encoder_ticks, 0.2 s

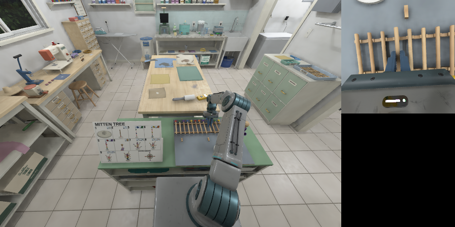R joints 27 68 21 66 -28 75 -2, 590 -180 852, -42 -2 -91, -2 100 -1, 9. Torso joints 592. Base. Camera 4 150 1604, 69 -1 -72, -1 -100 0
2352,2823,2290,2797,1735,2907,2029,9,592,0,0,2048

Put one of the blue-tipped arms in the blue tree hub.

2397,2771,2300,2851,1752,2875,2017,0,592,0,0,2048
